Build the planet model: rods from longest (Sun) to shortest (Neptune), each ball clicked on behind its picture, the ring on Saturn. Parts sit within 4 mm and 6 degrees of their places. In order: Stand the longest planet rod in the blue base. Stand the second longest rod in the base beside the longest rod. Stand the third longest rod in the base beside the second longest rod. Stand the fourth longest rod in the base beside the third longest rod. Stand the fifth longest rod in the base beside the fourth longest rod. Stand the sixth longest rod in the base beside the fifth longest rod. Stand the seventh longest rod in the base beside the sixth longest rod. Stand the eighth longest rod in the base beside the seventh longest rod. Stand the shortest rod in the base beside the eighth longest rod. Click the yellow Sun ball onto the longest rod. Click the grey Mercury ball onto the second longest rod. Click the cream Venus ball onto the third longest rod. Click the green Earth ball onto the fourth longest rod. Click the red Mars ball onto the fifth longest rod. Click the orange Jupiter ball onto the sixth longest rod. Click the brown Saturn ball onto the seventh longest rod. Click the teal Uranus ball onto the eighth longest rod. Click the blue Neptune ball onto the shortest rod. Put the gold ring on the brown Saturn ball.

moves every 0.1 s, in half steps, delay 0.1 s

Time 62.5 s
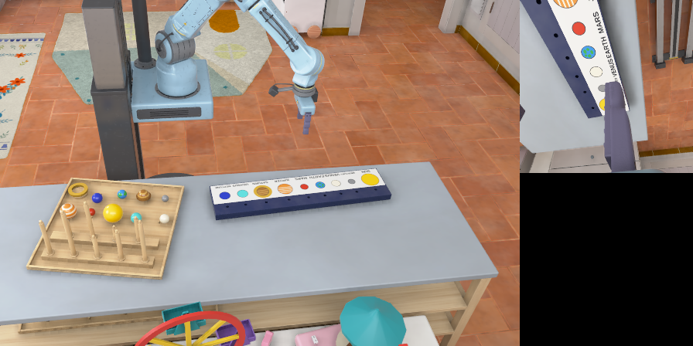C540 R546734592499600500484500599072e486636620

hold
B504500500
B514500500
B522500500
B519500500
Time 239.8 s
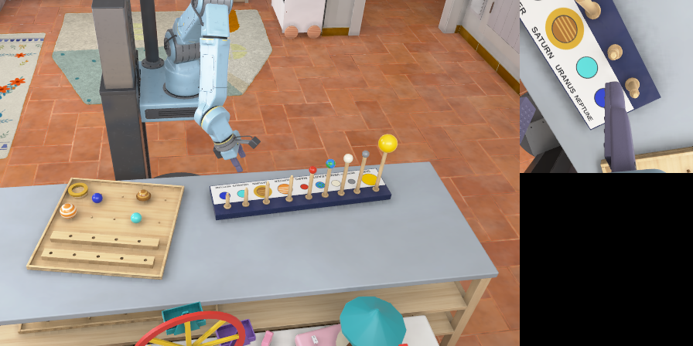C540 R496758554542590496491500400062e474644600

R391514482500502500500e435508472
R391514482500504500500e432510472
R391514482
R393514482500502500500
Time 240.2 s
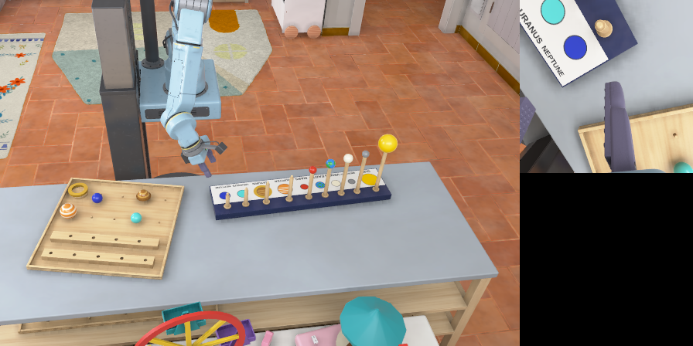C540 R472761550542590495488500401062e459646594

R395514481500504500500
R395514481
R396512482500502503500
R391514482500504503500
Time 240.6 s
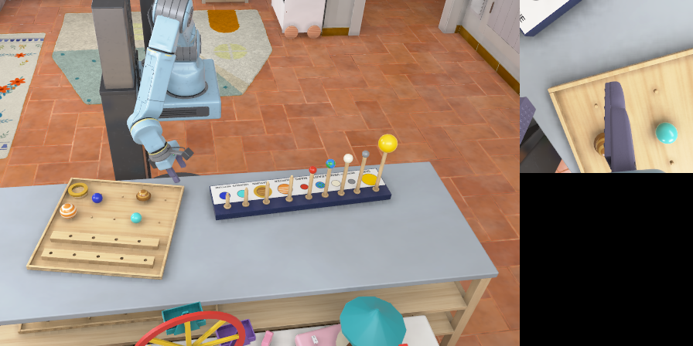C540 R449764545542590494486500401062e447651589

R392514483500504500500
R393514482
R392514480500502500500
R392514480500504500500
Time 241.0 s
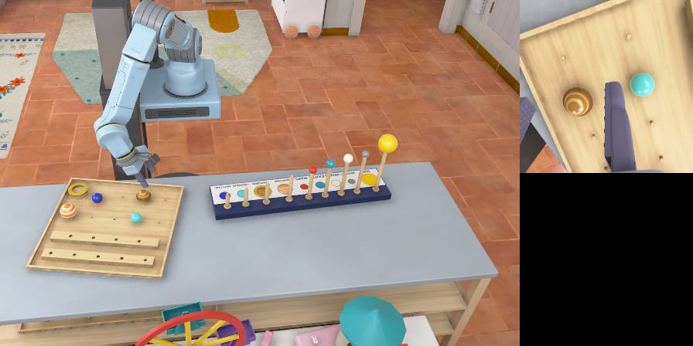C540 R426767541542591493484500401062e433658585

R392514483500504500500e430538493
R395512483
R396512482500504500500
R395514481
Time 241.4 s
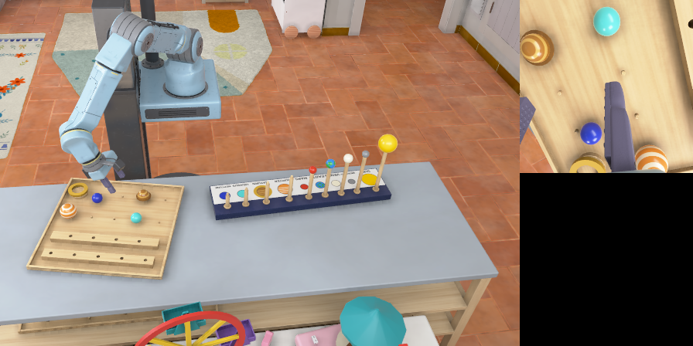C540 R402770537542591493482500402062e419668583

R393514482498504501500
R393514482
R399518482500502500500
R409524484500502500500
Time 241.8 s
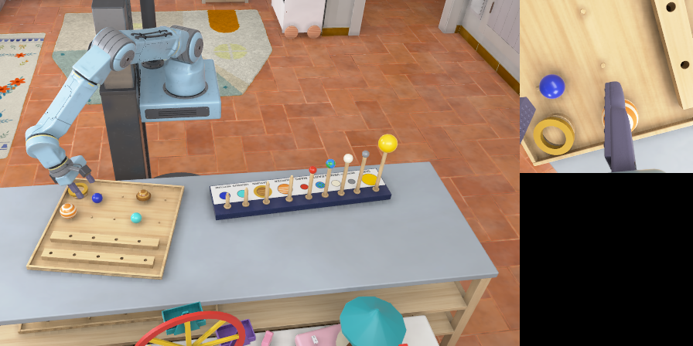C540 R382772533541591492480500402062e408677582

R433530487
R461534492498502501500
R482526495
hold
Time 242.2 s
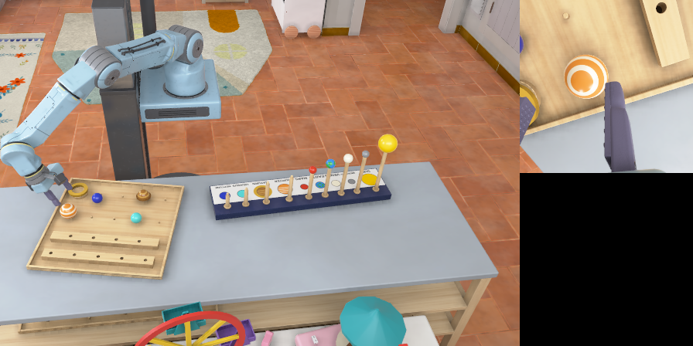C540 R367779530541591491479500402062e397691583

hold
hold
R511528501
R520554498
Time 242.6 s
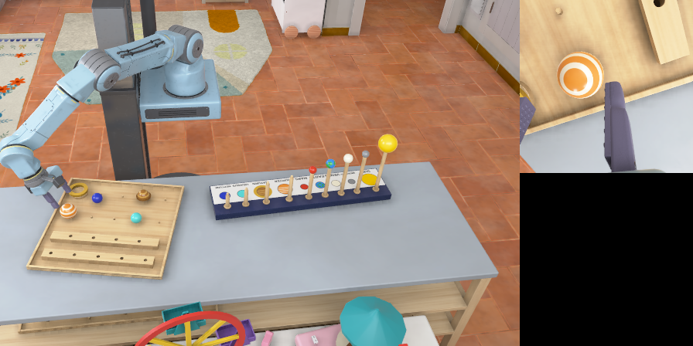C540 R366780530541591491478500402062e397694583

R517558498
R508548501
R504530505
R504516507
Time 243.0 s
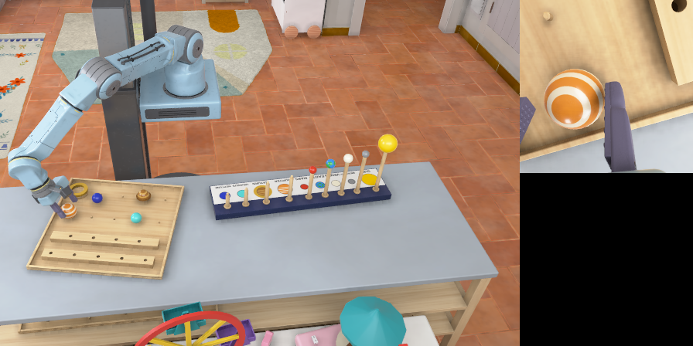C540 R369791530541591491478500402062e397699581

R502504506
R500502503
hold
R498500501500500500460
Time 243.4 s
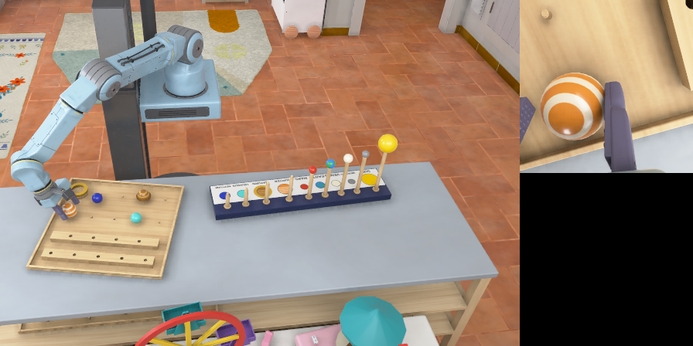C540 R370793531541591491478500402062e397700581

R500500500500500500460
R500500500500500500460
R500500500500500500460
R500500500500500500490
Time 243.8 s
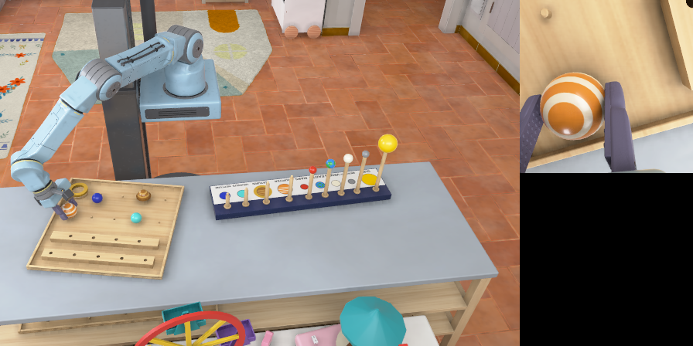C540 R370793531541591491478500402046e397700581

R500500500500500500490
R500500500500500500490
hold
hold
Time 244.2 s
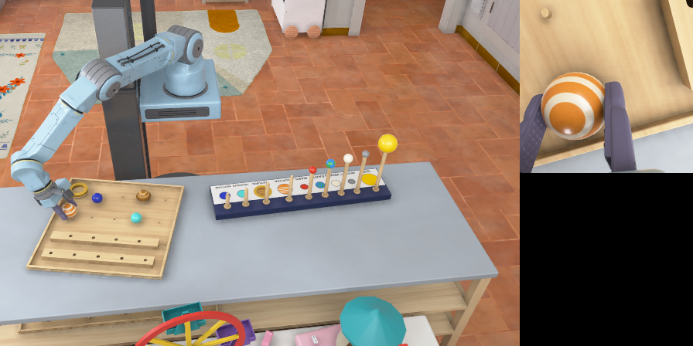C540 R370793531541591491478500402045e397700581

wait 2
R500480500
R506460500
R532448503
R560450508
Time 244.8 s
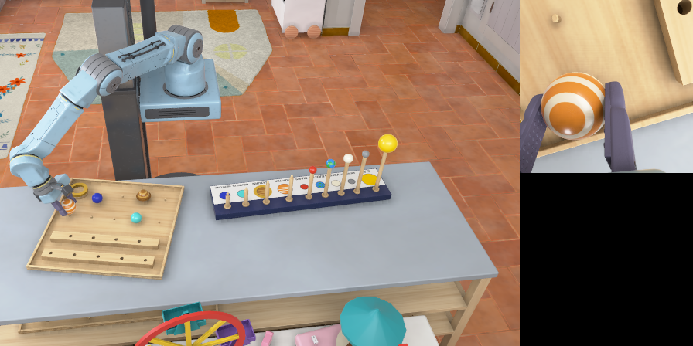C540 R372786532541591490478500402045e400692581

R587456511502498499500
R603468514
R608476514500498500500
R610478516500496500500
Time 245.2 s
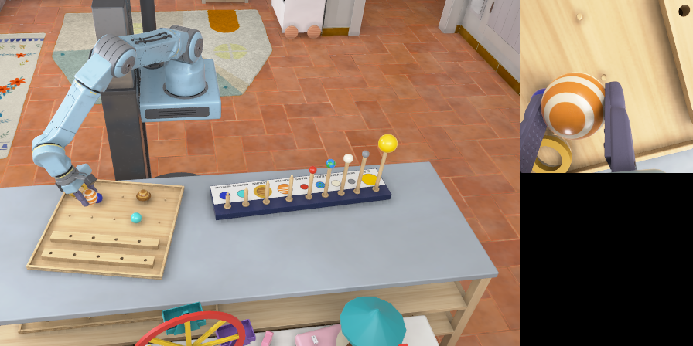C540 R391779534541591491479500402045e410679581

R610480516
R610480513502496499500
R611480514500496500500
R608480514500496500500
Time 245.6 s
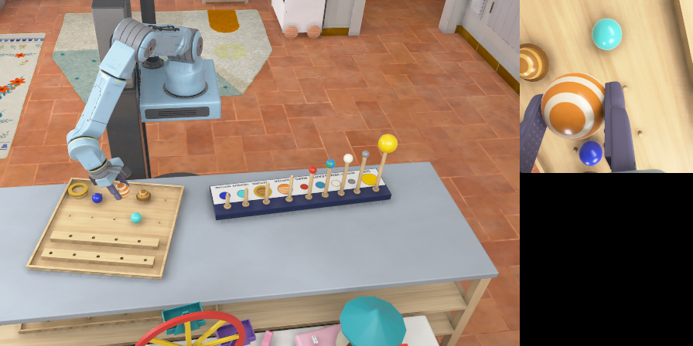C540 R415775538541591492482500402045e425667581

R612480516e560458514
R611480514500496500500
R610480516500496500500
R608480514502496499500
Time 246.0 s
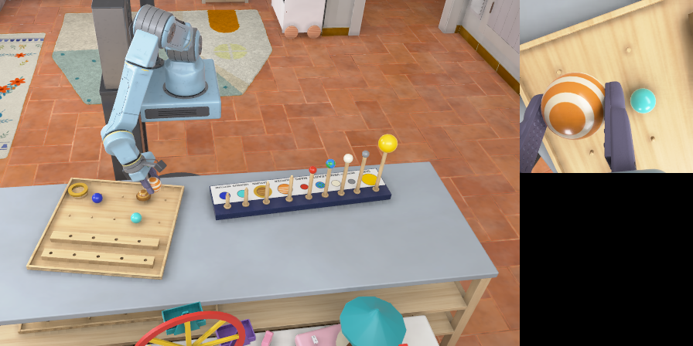C540 R441770542541591493485500401045e443656585

R614478514502494499500
R613478513
R610480516500496500500
R608480514499496498500
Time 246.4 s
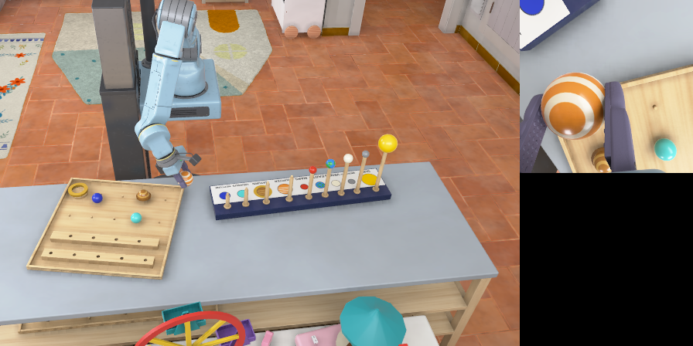C540 R463766544542591495488500401045e454652588

R611480514499496498500
R610480516500496500500
R610480516500496500500
R610478516500496500500e555490529
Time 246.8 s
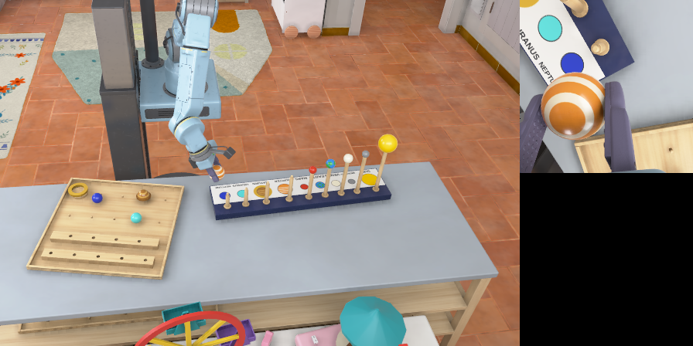C540 R490761549542591496491500400045e472647596

R610478516500496500500
R608480514
R611480514499496498500
R610482516
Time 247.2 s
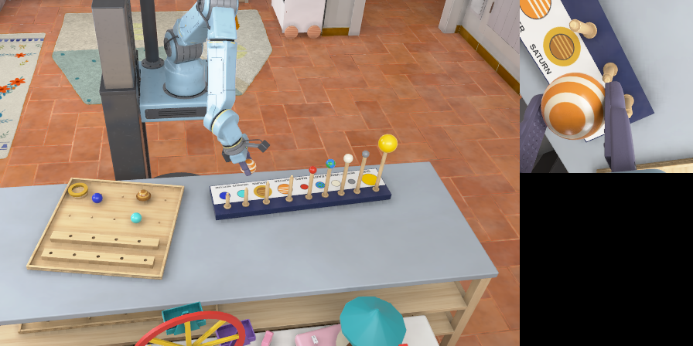C540 R511757552542591497493500400045e482646601

R604486512500498500500
R598494512
R575510509
R551520506
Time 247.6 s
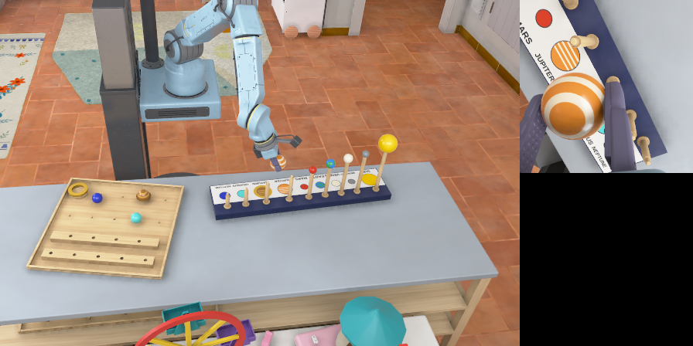C540 R535756555542591498495500400045e497649608

R525516502
R506504500500498497500
hold
R499500498500500500500
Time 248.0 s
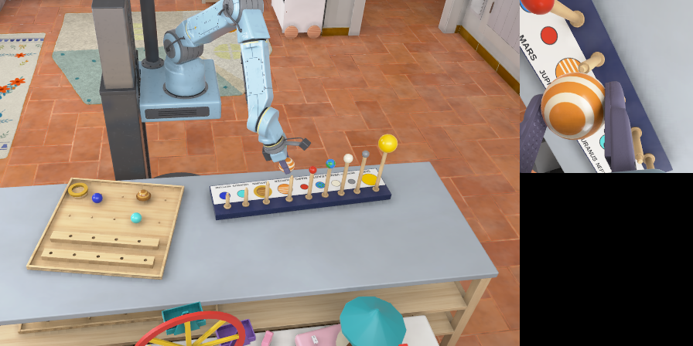C540 R538758555543590498496500400045e499651608

R500500500
hold
hold
hold
R521510500
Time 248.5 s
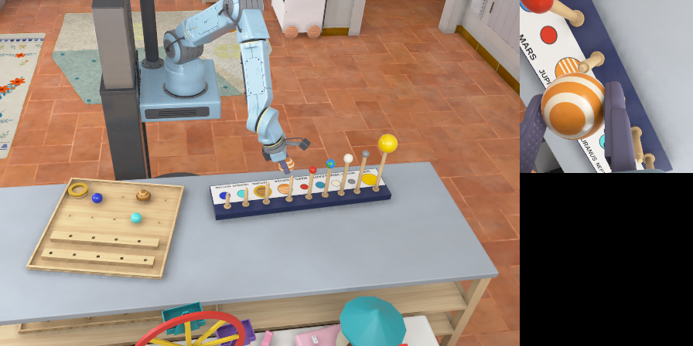C540 R538758555542591498495500400045e498651608

R538520501
R530524500
R508518501
R499518498
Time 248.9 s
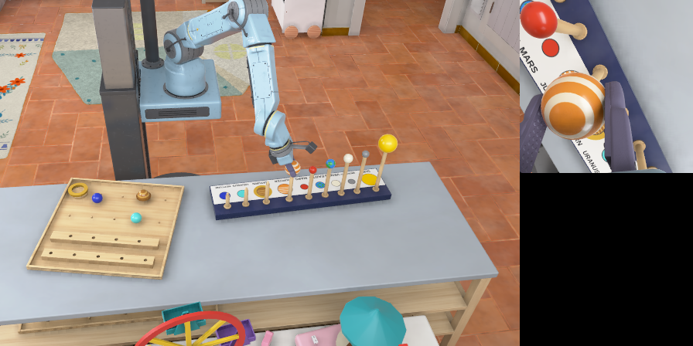C540 R543762555542591498495500400045e502655607

R500520500
R500512500
hold
hold
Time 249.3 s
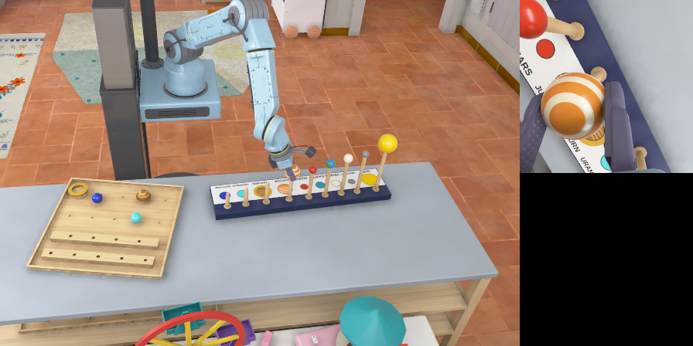C540 R543765555542591498495500400045e502656606

R500502500500500500512
hold
hold
hold
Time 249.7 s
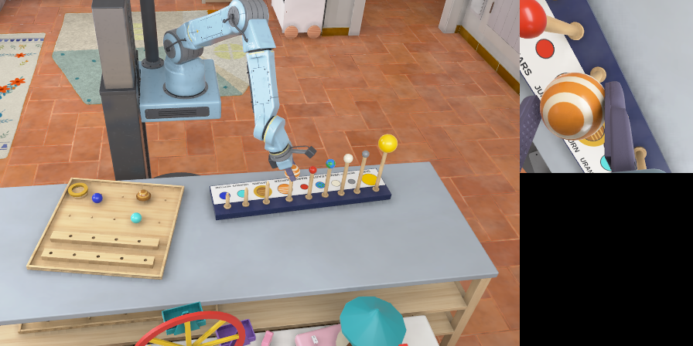C540 R543765555542591498495500400058e502657606

R499490498502500509500
R495472497501500523500
R494458502501500534500
R498454513502500538500
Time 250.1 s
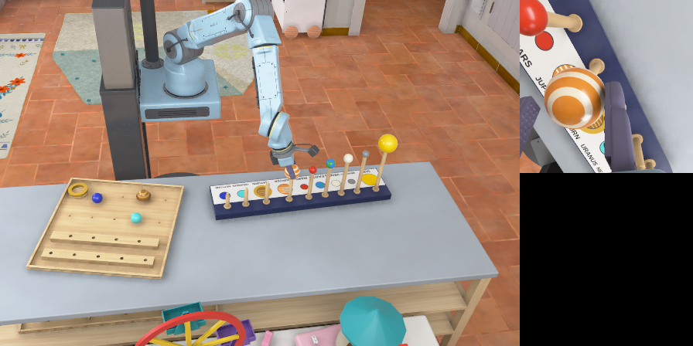C540 R542760555529596499496500400058e509656613

R501466526503500537500
R503486540502500536500
R502504536501500528500
R500516518500500516500
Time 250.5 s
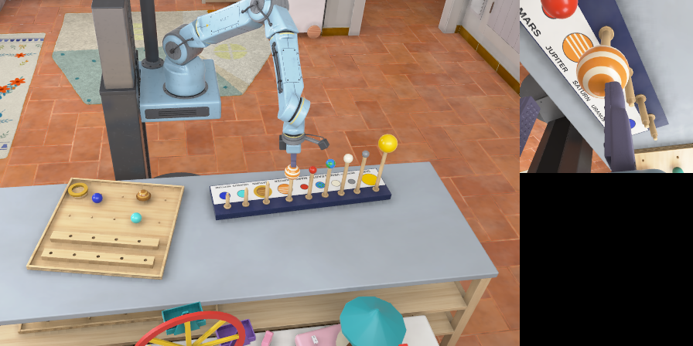C540 R542756562504600500496500400058e520658625

R497524503
R500530500
R501534502
R500538503
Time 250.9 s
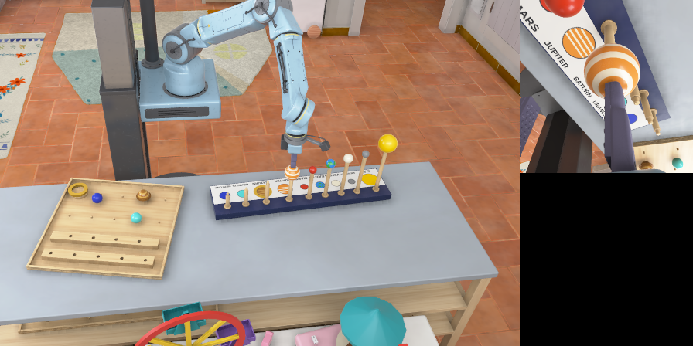C540 R542757562502600499496499400058e521659625

R501526504
R501504504
R500492503
R500490500
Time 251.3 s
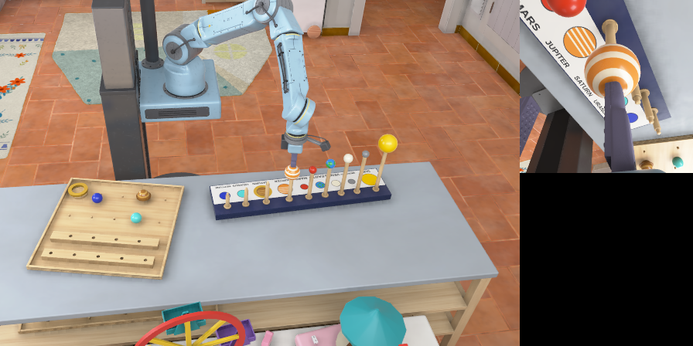C540 R542757562501600500496500400058e521659626

hold
hold
hold
hold
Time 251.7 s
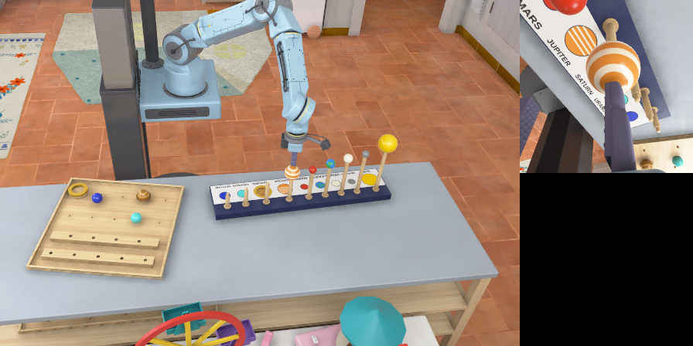C540 R542756562502600500496500400058e520658626

hold
hold
R503494500500500484500
R502484499498500470503
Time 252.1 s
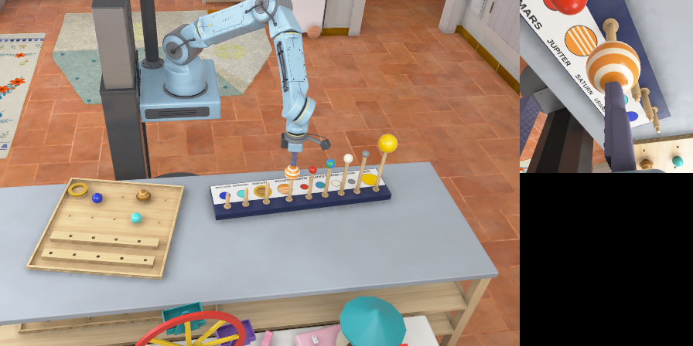C540 R542756562506600500496500400058e519657625

R480474496498500464500
R460476497498500464500e412440463
R434488494498500464500
R418504492499500469500
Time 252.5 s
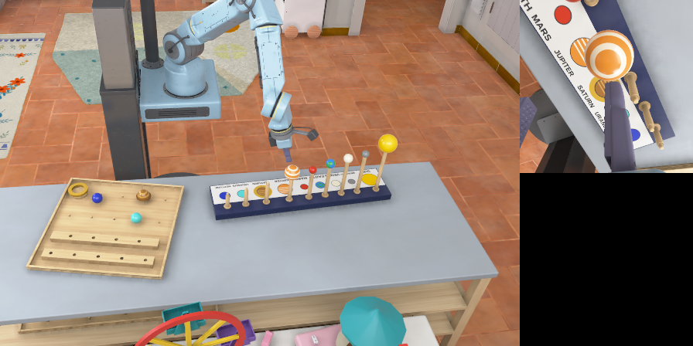C540 R534751561532595498496500400061e501645617

R407516491500500479500
R400522492499500490500
R397524495
R393526493
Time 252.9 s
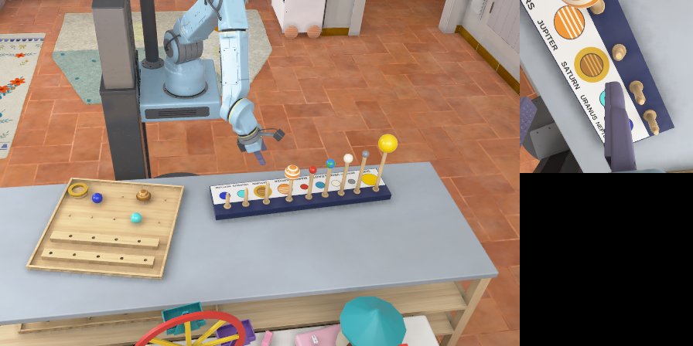C540 R513755560542591498495499400061e484642607

R394526492
R394526492
R394526492
R394526492e433512466
